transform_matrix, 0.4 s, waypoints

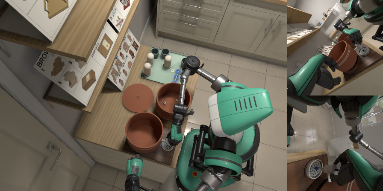R 359 129 130, 40 29 -87, -58 81 0, 16, tips 12 25 124, 15 67 125, 6 44 63, -10 42 56, -22 41 51. L 499 332 246, 18 -25 -95, -3 97 -26, 24, tips 15 -27 124, 24 -66 126, 7 -66 125, -10 -41 66, -22 -39 60. Base. Camera 396 550 1556, 12 -42 -90, -96 -27 0
right matrix: -0.708 -0.580 0.403 0.359 -0.504 0.814 0.287 0.129 -0.495 0.000 -0.869 0.130; gripper: 0.016; thumb: 0.012 0.025 0.124; index: 0.015 0.067 0.125; middle: 0.006 0.044 0.063; ring: -0.010 0.042 0.056; little: -0.022 0.041 0.051
left matrix: -0.982 -0.026 0.185 0.499 -0.073 0.965 -0.251 0.332 -0.172 -0.260 -0.950 0.246; gripper: 0.024; thumb: 0.015 -0.027 0.124; index: 0.024 -0.066 0.126; middle: 0.007 -0.066 0.125; ring: -0.010 -0.041 0.066; little: -0.022 -0.039 0.060
base: 0.000 0.000 0.000

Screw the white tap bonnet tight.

right matrix: -0.710 -0.578 0.403 0.360 -0.502 0.816 0.286 0.129 -0.494 0.001 -0.869 0.130; gripper: 0.021; thumb: 0.013 0.022 0.124; index: 0.015 0.071 0.125; middle: 0.006 0.045 0.062; ring: -0.011 0.044 0.055; little: -0.022 0.042 0.051
left matrix: -0.983 -0.026 0.184 0.499 -0.073 0.965 -0.250 0.332 -0.172 -0.259 -0.950 0.246; index: 0.024 -0.067 0.126; middle: 0.007 -0.067 0.125; little: -0.021 -0.039 0.060
